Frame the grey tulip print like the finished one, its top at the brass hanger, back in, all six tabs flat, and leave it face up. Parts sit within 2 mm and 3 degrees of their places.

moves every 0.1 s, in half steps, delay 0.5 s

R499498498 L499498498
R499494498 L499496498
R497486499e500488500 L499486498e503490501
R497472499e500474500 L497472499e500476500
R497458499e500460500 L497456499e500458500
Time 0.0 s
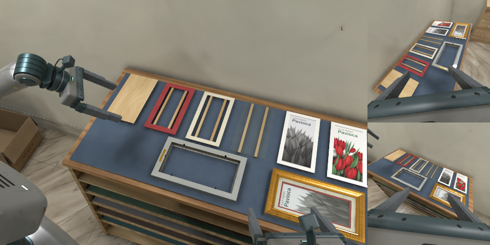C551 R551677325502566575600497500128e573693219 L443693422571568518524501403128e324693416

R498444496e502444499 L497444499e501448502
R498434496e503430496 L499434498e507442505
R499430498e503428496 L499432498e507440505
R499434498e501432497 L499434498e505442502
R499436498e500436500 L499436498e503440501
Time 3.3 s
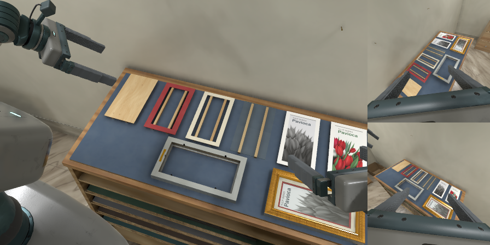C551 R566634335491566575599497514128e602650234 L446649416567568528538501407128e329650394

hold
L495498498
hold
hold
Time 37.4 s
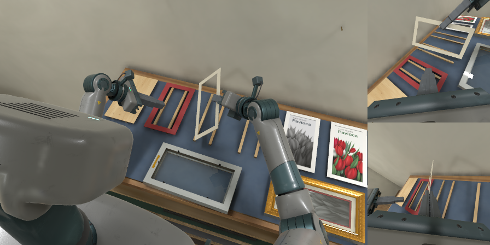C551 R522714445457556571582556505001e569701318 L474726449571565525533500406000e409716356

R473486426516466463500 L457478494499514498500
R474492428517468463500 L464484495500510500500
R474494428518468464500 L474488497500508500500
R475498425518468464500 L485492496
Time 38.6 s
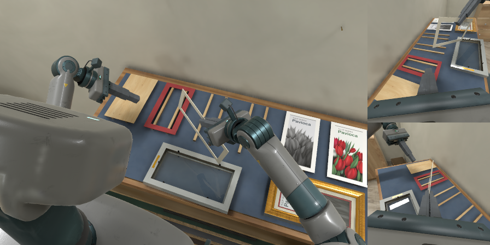C551 R510707412457563565581495559001e588695306 L454717447576564510512500401000e393710364

R480508436516468465500
R483514452516470468500
R491520467513472472500
R496536482511476477500
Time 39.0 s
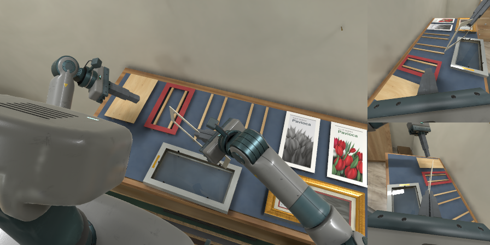C551 R506708400459565563566474570001e591693303 L454717447576564510512500401000e393710364

R498548492508480480500
R500548496
R498536496
R501520497501498497500
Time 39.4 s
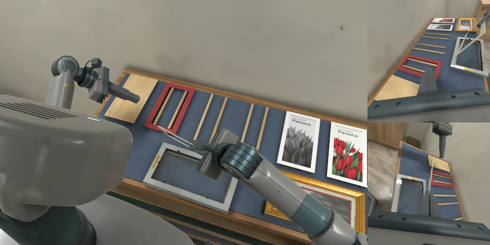C551 R503709390461568562546456577001e594692301 L454717447576564510512500401000e393710364

R499510498
hold
R499502498
hold
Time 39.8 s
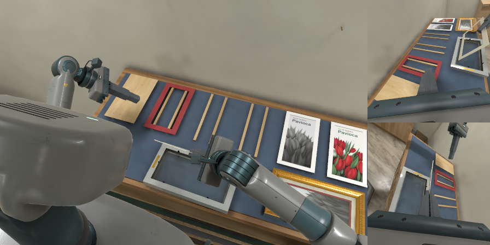C551 R502716389461569561532448579001e594692300 L454718448576564510512500401000e393710364

hold
hold
R503506501
R504516505
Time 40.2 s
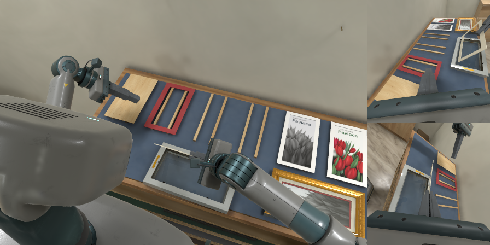C551 R502719389462569561530447579001e594692299 L454717447576564510512500401000e393710364

R505526506
R504532505502502499500
R502532504
R500532500
R500524500
R499516498
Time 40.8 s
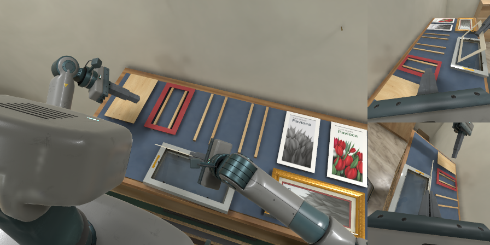C551 R502720389462569561530447579001e594693298 L454717447576564510512500401000e393710364

R499508498
R499504498
hold
R501500497500500500526
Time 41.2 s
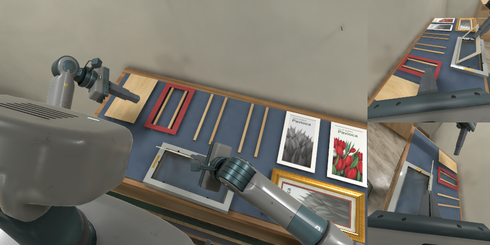C551 R503725390462569562531447579001e593695296 L454717447576564510512500401000e393710364

hold
hold
hold
R499498498
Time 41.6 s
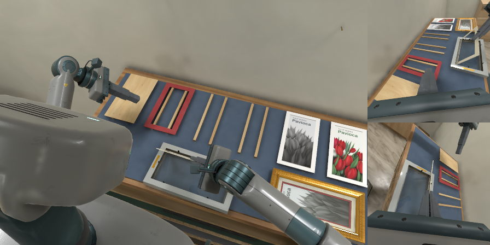C551 R503727390463569562531447579001e593696295 L454717447576564510512500401000e393710364

R496504493
R495510485
R490520476
R490528469
R489536468
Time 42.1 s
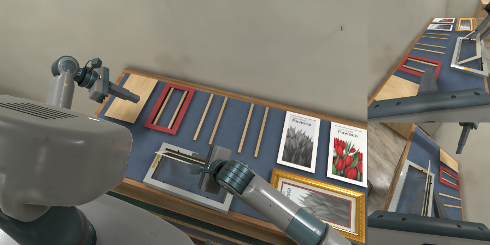C551 R503727390462569562531447579027e593696295 L454717447576564510512500401000e393710364

R489542468
R489544468e494516474
R490540469e495514476
R489534468e495512476
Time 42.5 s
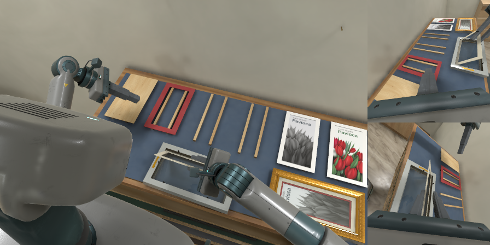C551 R502729388462569562531447579027e592697294 L454718448576564510512500401000e393710364

R489526468e492512475
R488518466
R487510469
R488504470
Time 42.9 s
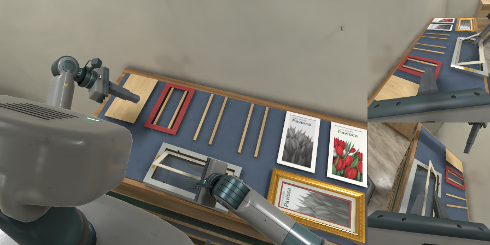C551 R500736383462569562531447579027e591700289 L454718447576564510512500401000e393710364

R490502474
R491494478
R494490478e495506489
Re496506493
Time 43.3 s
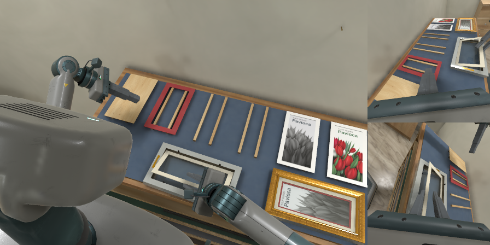C551 R498740378463569562531447579027e590702285 L454717447576564510512500401000e393710364

R497492490
hold
hold
hold
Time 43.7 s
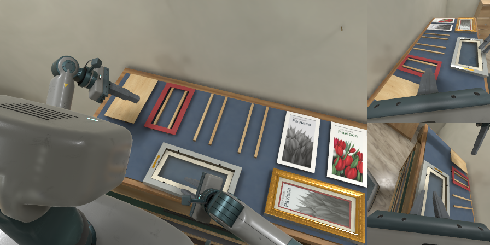C551 R497740374462569562531447579027e589703282 L454718447576564510512500401000e393710364

R500486504498500501473 L500498500497498499532
R498476510499502503500 L502500504495494498500
R497464521497504504500 L504504509488488495500
R497460530496506506500 L508506516483480493500
R494460547495510509500 L511508522478474491500e531502500
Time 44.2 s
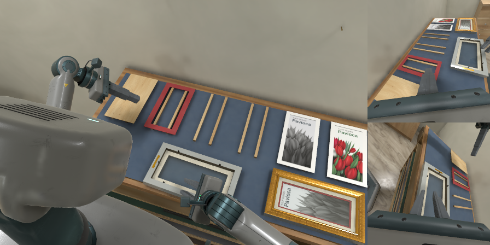C551 R496739373462569562531447579027e588704280 L454718447576564510512500401000e393710364

R493466563493512512500 L513510527474470488500
R493470586491516518500 L514512529472466487500
R492476602487520520500 L515514531469464486500
R492478615486522522500 L514514533469464486500
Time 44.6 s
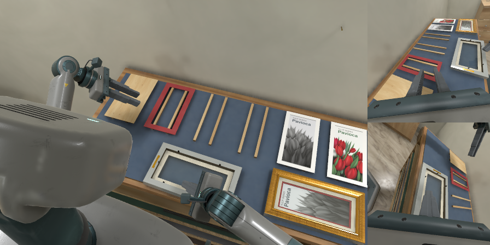C551 R496737374462569561532447579000e588704282 L454718448576564510515498401032e394710364

R488480622487524524500 L516516532466464485500
R490484625487524524500 L514516533467464487500
R489490623487524524500 L516518532467464487500e542500504
R491496622487524524500 L514516533467464487500e543498506
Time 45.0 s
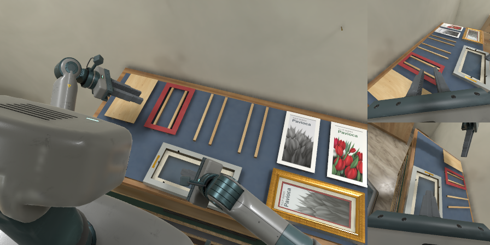C551 R495732384462569561539452579000e586703290 L456720452578561513528483406032e398710364

R490504621487522524500 L515518535467464487500
R491512618488522521500 L515516535469462486500
R491522614488522521500 L515518535469462486500
R492528611490520520500 L515520535469462486500
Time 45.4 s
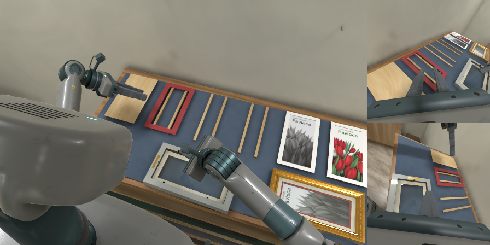C551 R494729402460569561554464576000e579704303 L458722458580558518544465417032e403710365

R492532606489520519500 L515520535467464487500
R493534599491520518500 L514522533469466486500
R494536588492518515500 L512524530472468487500e537492507
R494540570494516514500 L509528522477472489500
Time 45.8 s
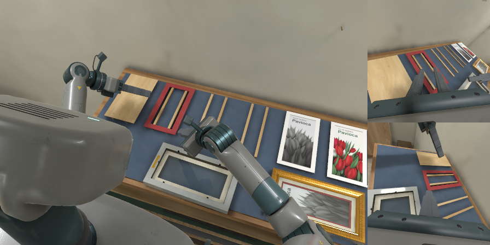C551 R493729422459568560567478571000e570703315 L461725463580556523555448435032e409710365

R498536555495514512500 L508530516480476492500
R500534536495510509500 L505530511484482494500
R498526523496508506500 L505526506489486496500
R502518513
